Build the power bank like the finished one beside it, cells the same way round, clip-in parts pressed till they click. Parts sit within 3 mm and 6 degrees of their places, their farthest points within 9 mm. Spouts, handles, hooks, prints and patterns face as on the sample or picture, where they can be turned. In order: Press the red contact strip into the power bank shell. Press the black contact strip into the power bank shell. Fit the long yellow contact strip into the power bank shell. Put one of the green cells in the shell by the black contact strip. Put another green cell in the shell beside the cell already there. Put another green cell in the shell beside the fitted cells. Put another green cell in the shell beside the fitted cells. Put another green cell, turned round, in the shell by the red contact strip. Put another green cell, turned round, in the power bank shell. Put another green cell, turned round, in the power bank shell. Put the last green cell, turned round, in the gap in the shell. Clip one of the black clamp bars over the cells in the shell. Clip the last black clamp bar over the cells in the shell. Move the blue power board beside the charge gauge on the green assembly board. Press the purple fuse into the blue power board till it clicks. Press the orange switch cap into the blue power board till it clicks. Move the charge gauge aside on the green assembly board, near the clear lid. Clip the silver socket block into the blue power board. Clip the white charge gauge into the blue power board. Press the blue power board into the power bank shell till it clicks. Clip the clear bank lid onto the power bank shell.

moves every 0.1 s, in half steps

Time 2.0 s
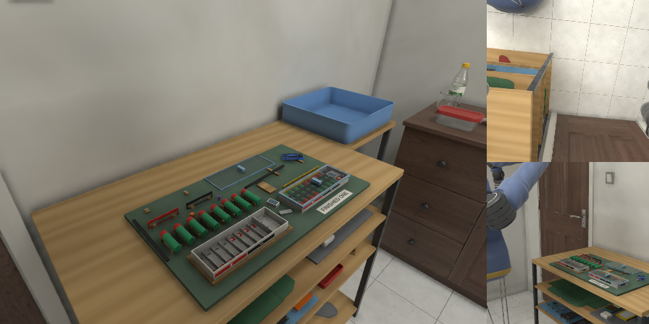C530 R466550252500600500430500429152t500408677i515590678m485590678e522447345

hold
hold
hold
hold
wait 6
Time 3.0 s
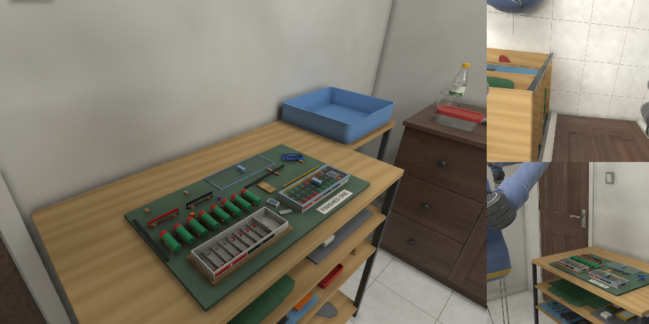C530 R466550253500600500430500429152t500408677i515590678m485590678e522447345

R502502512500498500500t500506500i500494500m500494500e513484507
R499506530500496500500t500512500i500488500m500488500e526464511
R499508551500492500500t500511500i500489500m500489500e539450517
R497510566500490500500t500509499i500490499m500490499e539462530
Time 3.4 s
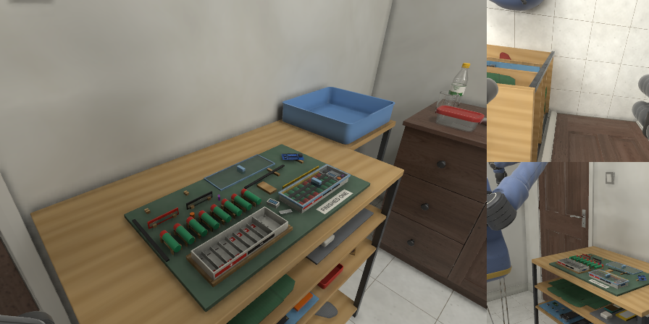C530 R465552258500600500432500426138t500419677i515579679m485579679e527441346

R496516581500486500500t500507499i500489499m500489499e530484549
R493520592498484501500t500506500i500489500m500489500e526502563
R491522599498484501500t500506500i500488500m500488500
R495522600500484500500t500507500i500487500m500487500
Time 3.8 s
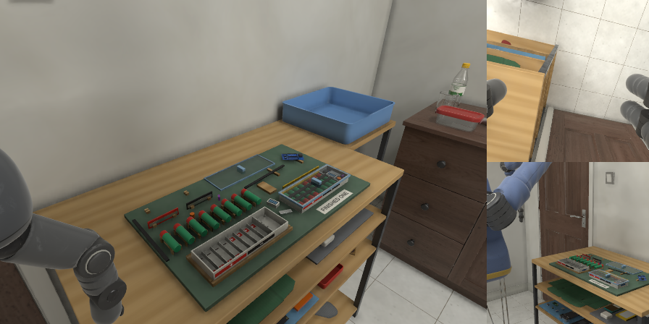C530 R464556277500600499441500420116t500427677i515566678m485566678e533439358

R495520598503484501500t500508500i500488500m500488500
R494522596503482501500t500508500i500488500m500488500
R492524597500482500500t500509500i500488499m500488499e527504552
R492524597500482500500t500509500i500488494m500488494e522518558
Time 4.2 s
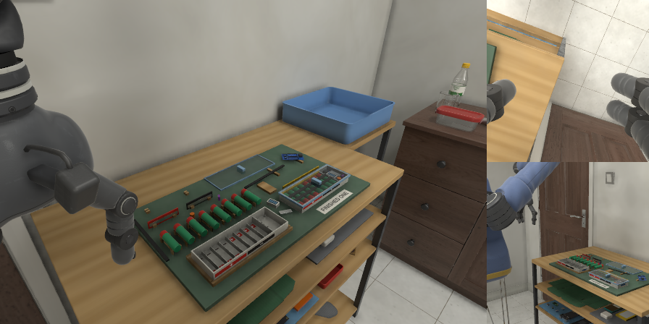C530 R462561298500600499451499413091t500437677i515551678m485551678e539441370

R492522597500480500500t500510500i500488488m500488488e520524559
R492524597502480499500t500510500i500487484m500487484
R492524597503480501500t500510499i500489488m500489488
R494524594503480501500t500512491i500490494m500490494
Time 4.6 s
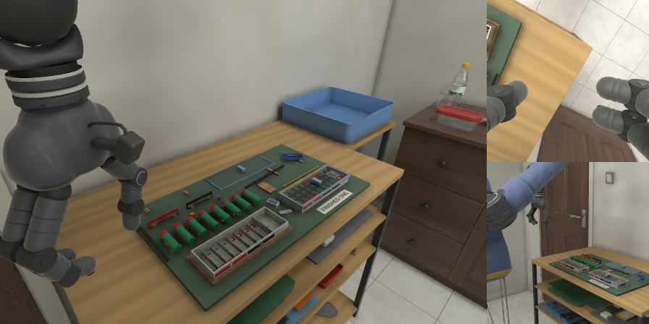C530 R460566318500600499465499407061t500449676i515533662m485533662e544444381

R492522595501480502500t500512486i500490498m500490498
R492524595500478500500t500512484i500487499m500487499e521508533
R492526595502476499500t500510490i500489500m500489500
R493526592502476499500t500508495i500495500m500495500
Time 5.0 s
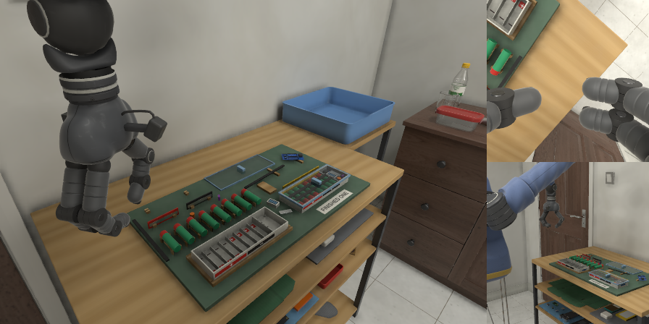C530 R458572339500600499480499402032t500466660i515520660m485520660e549446389

R493524590501476502500t500506499i500497500m500497500
R493524590501474502500t500505500
R493526592503472501500t500505500e512510519
R493528590502472499500t500507500e506510513
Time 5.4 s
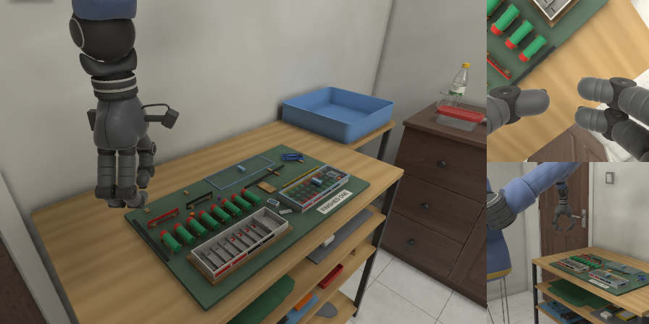C530 R457578359500600499499499400022t500473659i515517660m485517660e552448395

R491528586502470499500t500507500e504512513
R491528586503468501500t500506500e503516516
R493528584501464502500t500501500i500499500m500499500e502514514
R493528580501462502500t500505497i500495498m500495498e500518513
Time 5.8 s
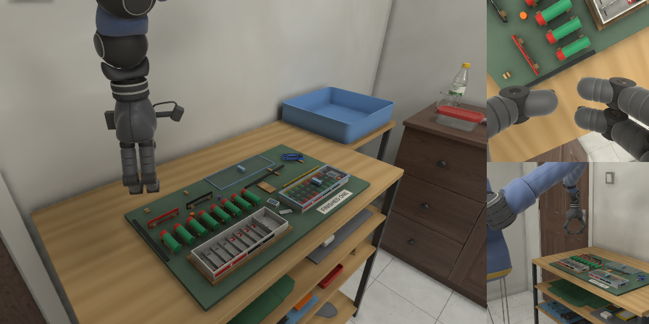C530 R455584377500600499522499403015t500479659i515517660m485517660e554450398

R493530573501456502500t500501499i500499499m500499499e499534523
R495534564503454501500t500505498i500496499m500496499e497550532
R497532551503452501500t500500501i500502501m500502501e495550531
R497526537503454501500e496546526
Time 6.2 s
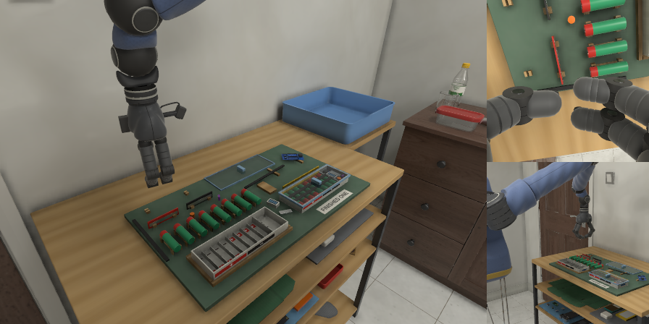C530 R454591392500600499553499415008t500483657i515514659m485514659e554458403

R499518517502464499500i500503501m500503501e494532514
R499512504500476500500t500499501
R499504496500486500500
hold
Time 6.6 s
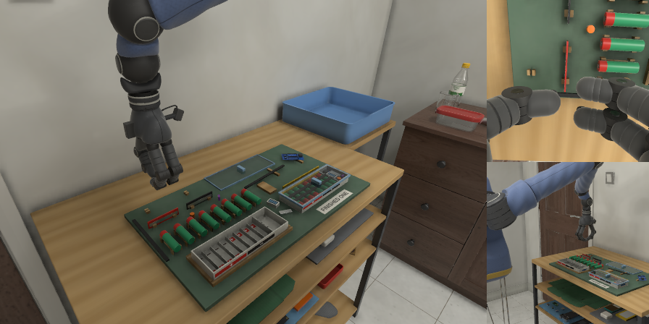C530 R453595394500600499568499427012t500482658i515517660m485517660e554461405

hold
hold
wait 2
R501496496
R500494494
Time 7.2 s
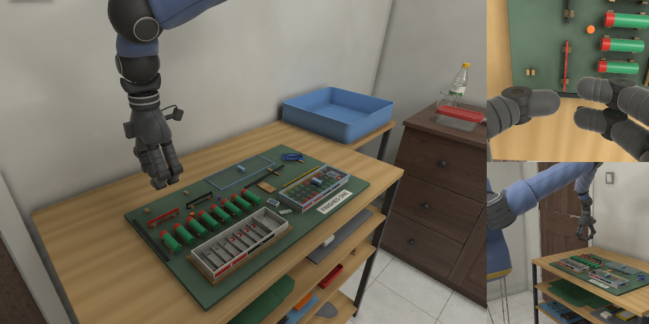C530 R453594394500600499569499427013t500481658i515517660m485517660e554461405

hold
hold
hold
R499518498
R497540499
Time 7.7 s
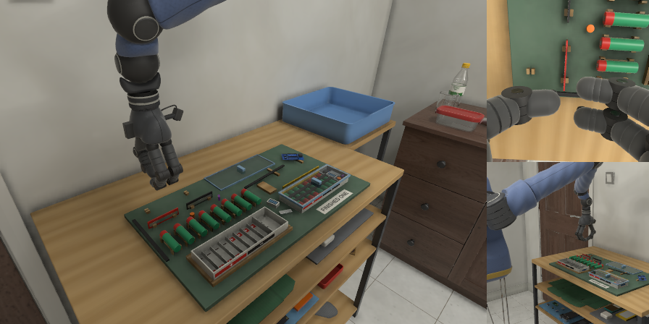C530 R453595394500600499569499427013t500481658i515517660m485517660e553462405

R497566499
R499580498e482578524
R501572497e487580527
R501552497e490554516
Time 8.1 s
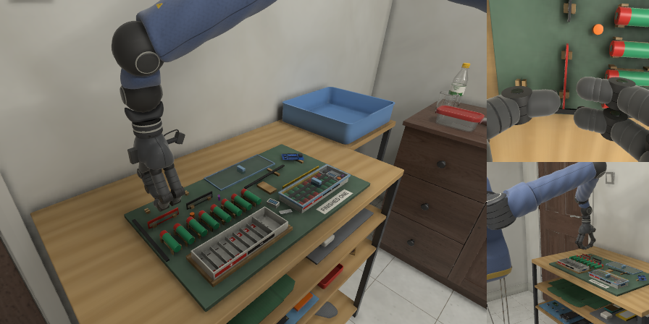C530 R453611394501600499569499427013t500481658i515517660m485517660e550474409

R499522496
hold
hold
R501498497
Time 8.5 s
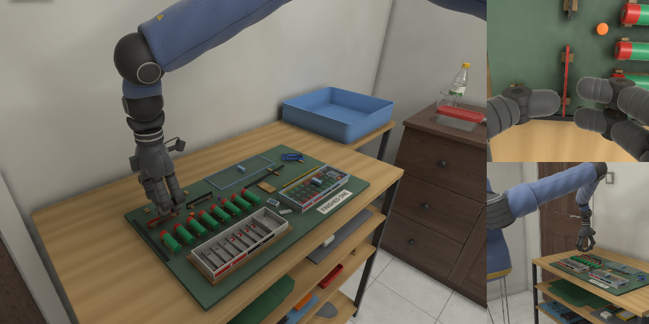C530 R453614394500600499569499427013t500481658i515517660m485517660e550476409

hold
hold
R500510500
R501524502
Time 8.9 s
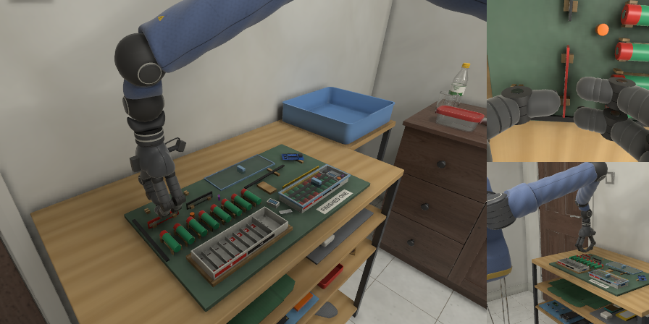C530 R453615394500600499569499427013t500481658i515517660m485517660e550477410

R501530502
R499524498
R501516496
R501510496
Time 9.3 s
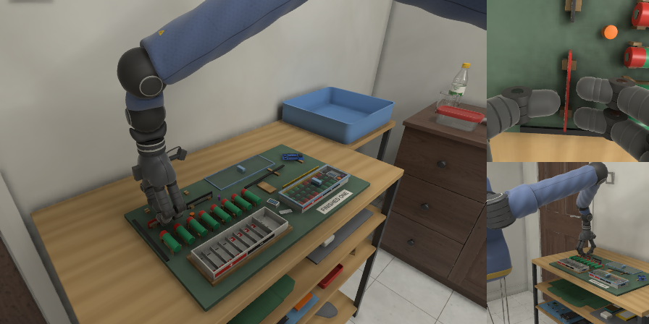C530 R453620395500600499569499427013t500481658i515517660m485517660e549481410

hold
hold
hold
Rt500505500i500496500m500496500
hold
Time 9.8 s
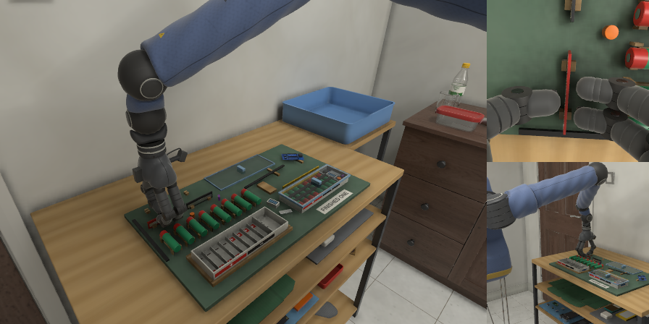C530 R453621395500600499569499427011t500482658i515516660m485516660e548482410

Rt500505500i500495500m500495500
Rt500504500i500495500m500495500
Rt500503500i500495500m500495500
Rt500503500i500495500m500495500
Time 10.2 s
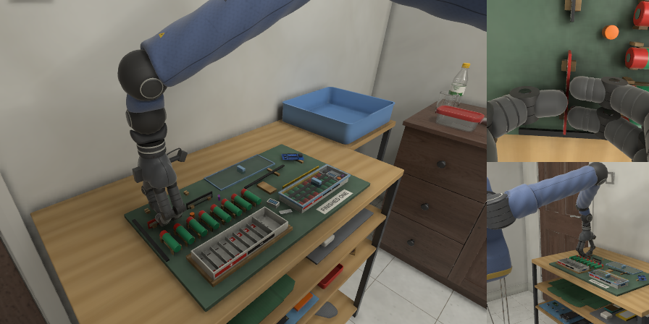C530 R453621395500600499569499427000t500488659i515510660m485510660e548482410

Rt500501500i500499500m500499500
Rt500501499i500499499m500499499
Rt500502498i500498499m500498499
Rt500503498
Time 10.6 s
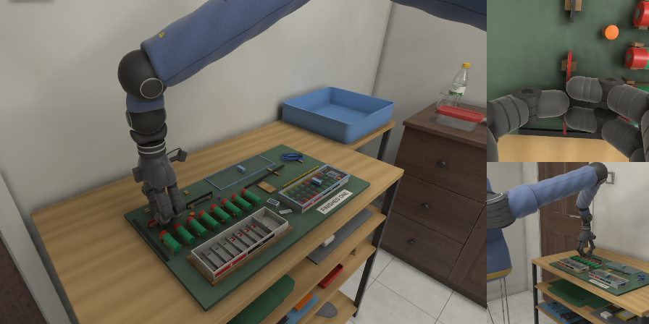C530 R453621395500600499569499427000t500489658i515508659m485508659e548482410

hold
Rt500504498i500497499m500497499
R501494497
R501488497t500505497i500496498m500496498
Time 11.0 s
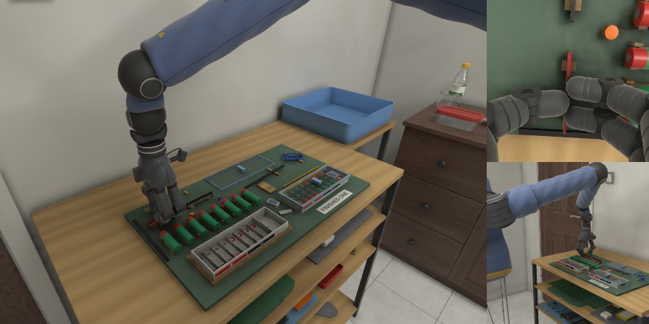C530 R453621395500600499569499427000t500489658i515508660m485508660e549481410

R503474497
R510462491t500506497i500495498m500495498
R536454468499500498500t500507496i500495497m500495497
R564456442499500496500e530464509
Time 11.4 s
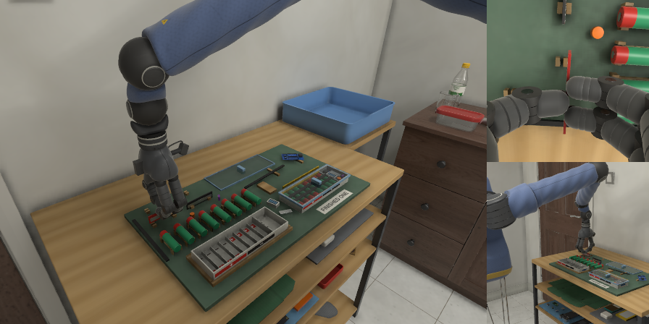C530 R456615392500600499569499427000t500490659i515508660m485508660e552477411

R586468425498500492500e533468513
R596482418497500490500e529478512
R601494414496500489500e526488515
R599498415496500489500e521496514
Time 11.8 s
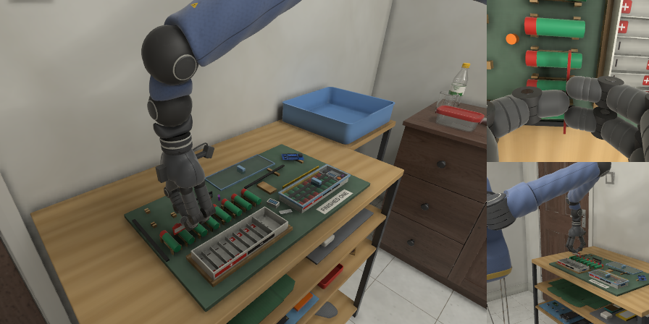C530 R475610376505600498568495427000t500490659i515508660m485508660e559470414

R596498418497500490500e519498513
R588500425498500492500e516500512
R568502441496500495500e511502507
R544506459496500495500
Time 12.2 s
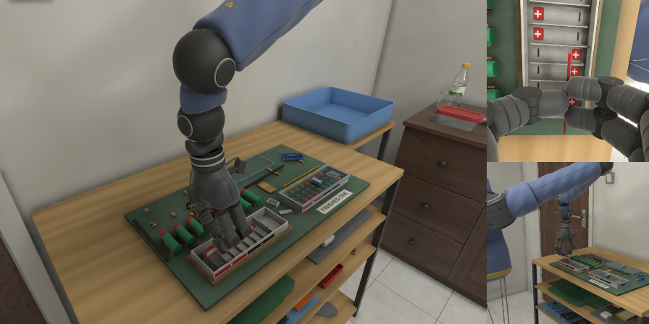C530 R493610362509600497568491427000t500490659i515508660m485508660e563469416

R521504479
hold
R501498497
hold
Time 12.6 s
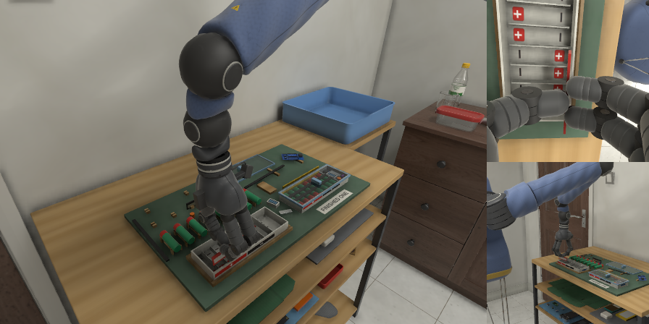C530 R496611359511599496568490427000t500490659i515508660m485508660e563469417

hold
hold
R499508496
R499518496502502499500
R499522496
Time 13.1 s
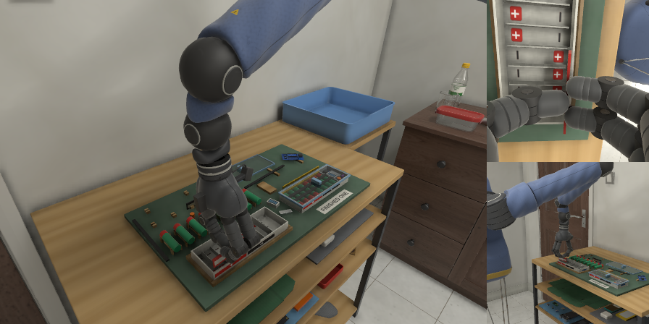C530 R496613359511599496568489427000t500490659i515508660m485508660e562471417

R499518496
R502512493
R504502492
R501498491
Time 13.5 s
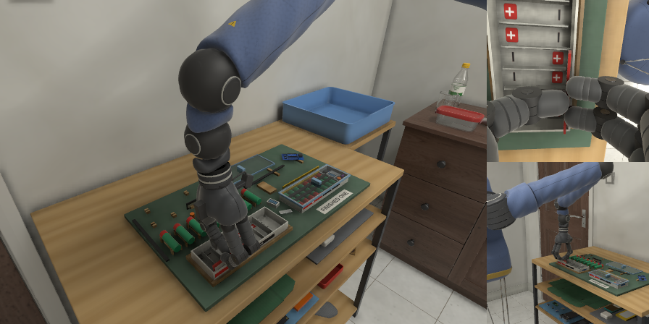C530 R496616359511599496567490427000t500490659i515508660m485508660e561473417

R498498492499500503500
R499500496495500506500
R502502499492500509500
R502504499
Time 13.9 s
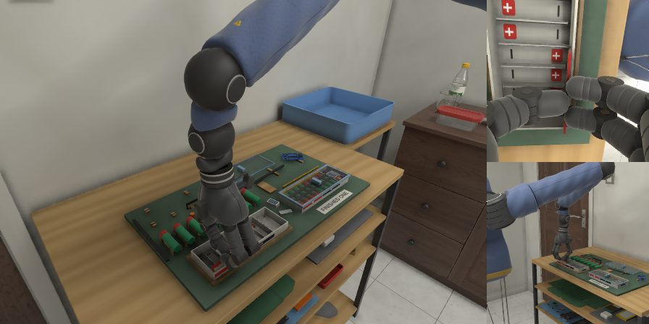C530 R496617358508599493568490427000t500490659i515508660m485508660e564474419

R502504499
R501504497
R501506497503500501500
R503506495509500510500
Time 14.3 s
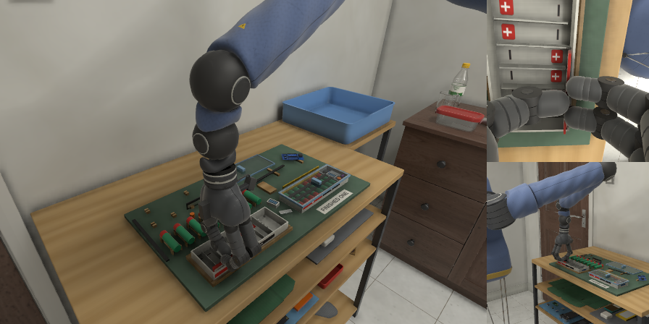C530 R496618358506600493568490427000t500490659i515508660m485508660e565475420

R503504495515500516500
R503502495512500513500
hold
hold
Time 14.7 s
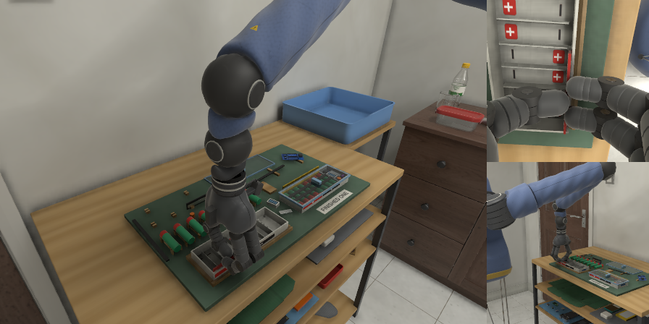C530 R496618358499600500568501427000t500490659i515508660m485508660e565474420

hold
R501500497502500499500t500504498i500497499m500497499
Rt500499500i500499500m500499500
Rt500498500i500502500m500502500
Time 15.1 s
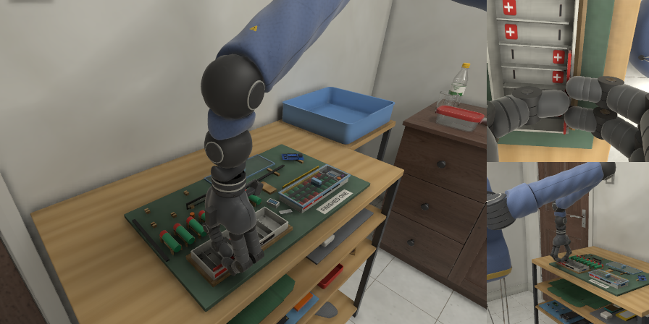C530 R496618358499600501568501427000t500489659i515508660m485508660e564474419

R499498498t500497500i500503500m500503500
Rt500496500i500505500m500505500
Rt500494500i500508500m500508500
hold
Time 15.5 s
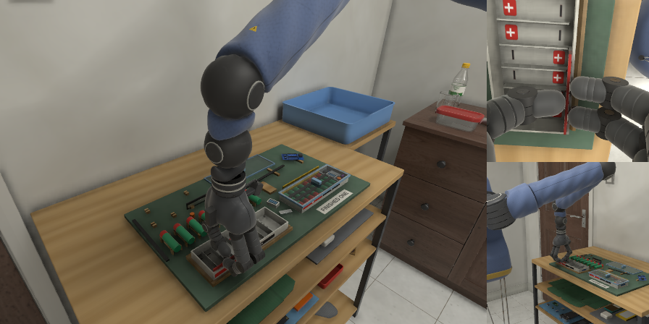C530 R496619358499600501568501427003t500486659i515511660m485511660e564474419

hold
hold
Rt500499500
R501496497
R501492497
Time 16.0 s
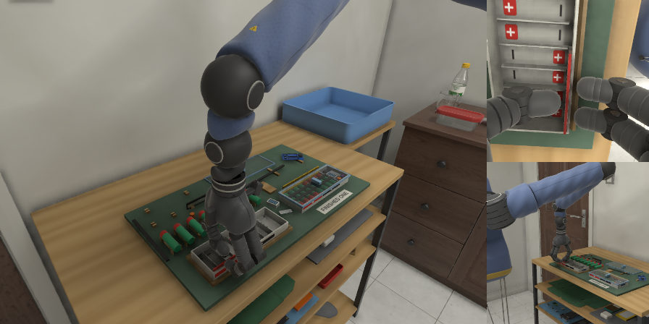C530 R496618358499600501568501427012t500482658i515517660m485517660e564474419

R501488496e504492501
R504488492497500499500e504492499
R507490489e504496501
R509494489499500498500
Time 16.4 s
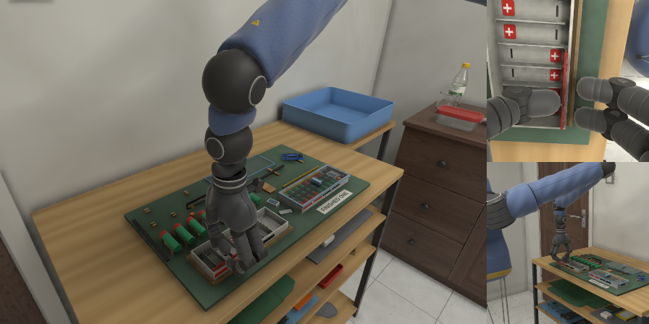C530 R497617357499600500568500427013t500482659i515517660m485517660e565472419

R508500491
R505504494
R501508496
R499508496
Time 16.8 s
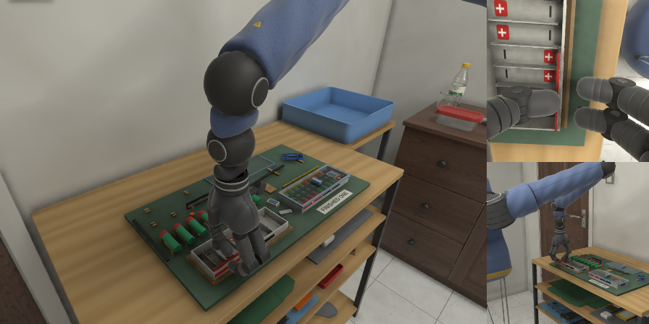C530 R498617356500600500568500427013t500482659i515517660m485517660e564473419

R501508497
R501508497
R501510497
R499510498
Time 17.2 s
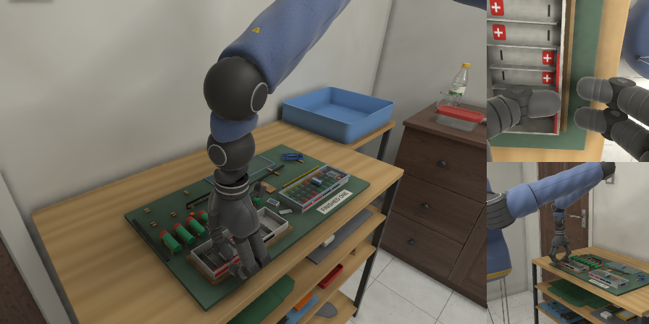C530 R498619356500600500568500427012t500482657i515517660m485517660e564474419

Rt500499502
hold
hold
R499498498t500498502
R499494498
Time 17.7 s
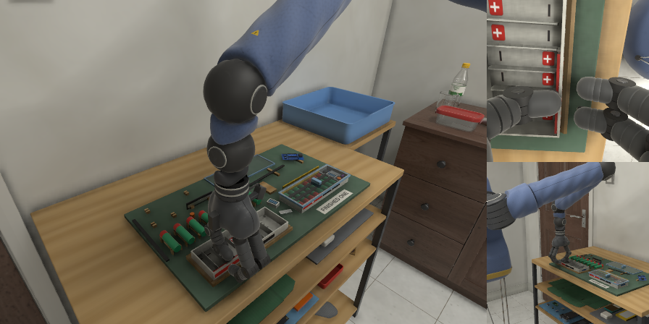C530 R498620356500600500568500427012t500482658i515517660m485517660e564475419

R499488498t500498502
R499480498t500498502
R497470505t500499500
R491466519t500501499
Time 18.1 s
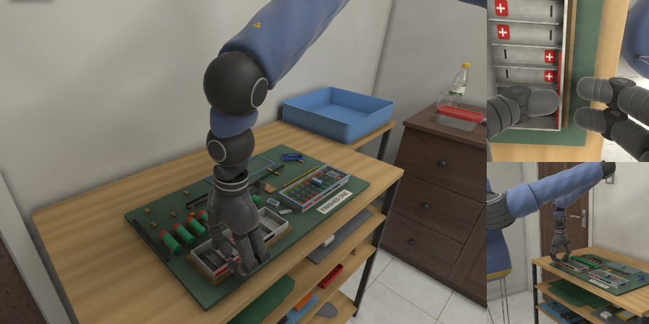C530 R498616357500600500568500427014t500480660i515517660m485517660e565473419

R475474556e524486509
R458486593e528496516
R448494617e526504517
R444498622e517510514
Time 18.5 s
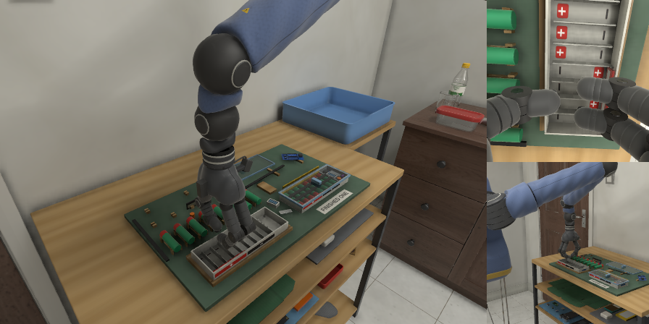C530 R490613374500600499568499427013t500481659i515517660m485517660e570471422

R444498624e509510510
R444496622e500514506
R447496619e495514504
R450498610e494530508
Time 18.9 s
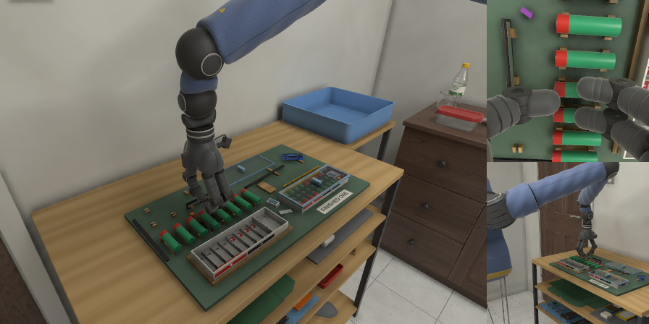C530 R479613400501600499568499427013t500481659i515517660m485517660e571473423

R464502585e496544514
R477506553e495542512
R487502525503498501500
hold
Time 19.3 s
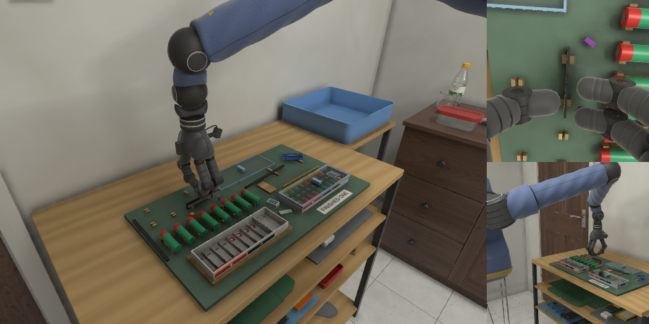C530 R473614414500600499568499427013t500481659i515517660m485517660e570479425

hold
hold
R501512496
R503526497
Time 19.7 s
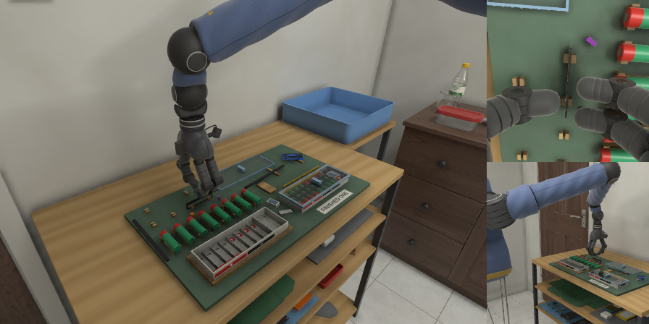C530 R473614413500600500569500428013t500481659i515517660m485517660e570479425

R503530497
R501522497
R501514496
R501508496
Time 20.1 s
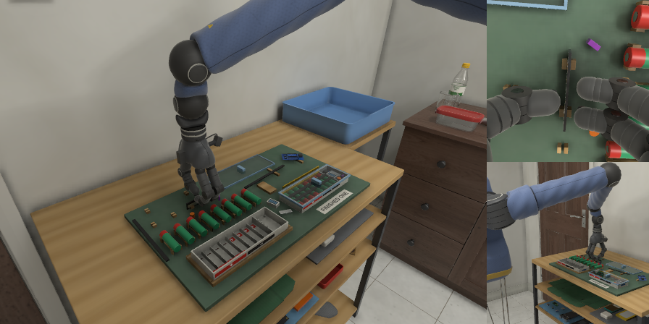C530 R473620413500600500569500427013t500481659i515517660m485517660e569483426

hold
R499500498
hold
hold
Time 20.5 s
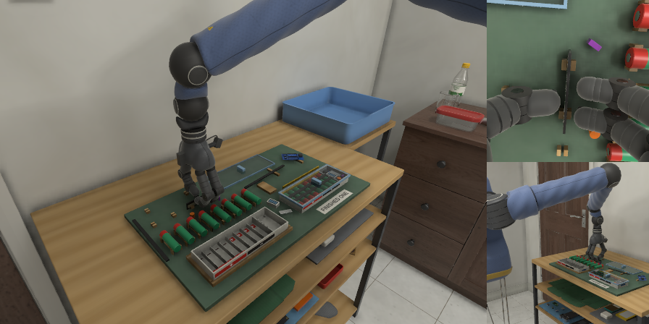C530 R473621413500600500569500427013t500481659i515517660m485517660e569483426

Rt500504500i500496500m500496500
Rt500505500i500495500m500495500
Rt500505500i500495500m500495500
Rt500504500i500495500m500495500
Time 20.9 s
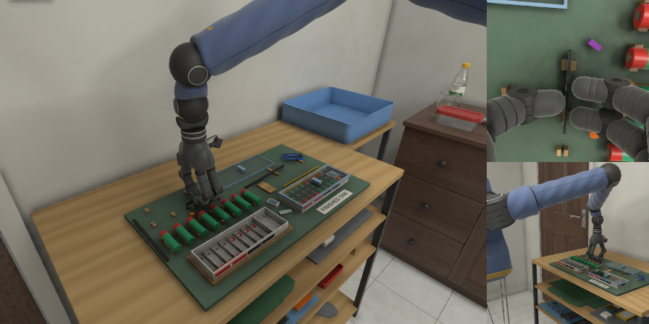C530 R473621413500600500569500427003t500487659i515512660m485512660e569483426

Rt500504500i500495500m500495500
Rt500504500i500495500m500495500
Rt500500499i500499500m500499500
Rt500502498i500498499m500498499
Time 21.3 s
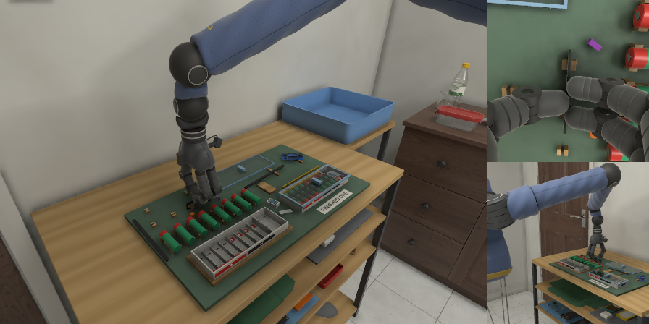C530 R473621413500600500569500427000t500489659i515508660m485508660e569483426

hold
Rt500503499i500497499m500497499
Rt500504498
R501496497i500497498m500497498
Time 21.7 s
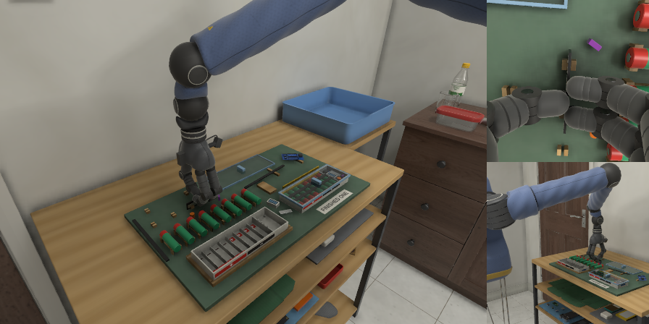C530 R473621413500600500569500427000t500490658i515508660m485508660e569483426

R501494497t500505498i500496498m500496498
R501488497t500505497
R503474495i500495497m500495497
R508460487t500506496
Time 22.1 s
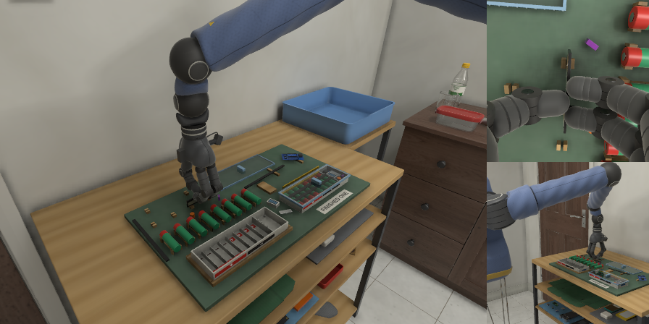C530 R473619413500600500569500427000t500490658i515508660m485508660e570482426

R530454463497500499500
R558456438496500499500e542470512
R578468419493500498500e552476519
R587482410491500497500e551492522
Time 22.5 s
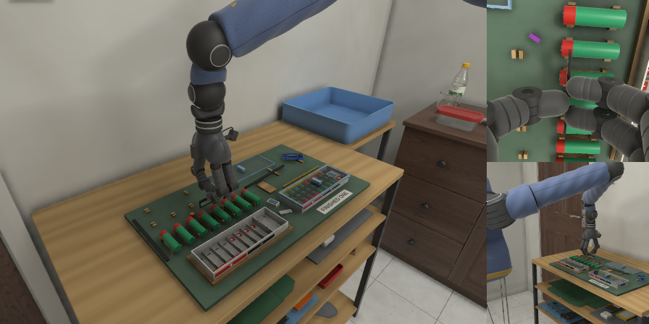C530 R486610400500600497569498428000t500490658i515508660m485508660e578475428

R590494407488500495500e549502522
R590498405488500495500e546504521
R587498408491500497500
R579500417493500498500
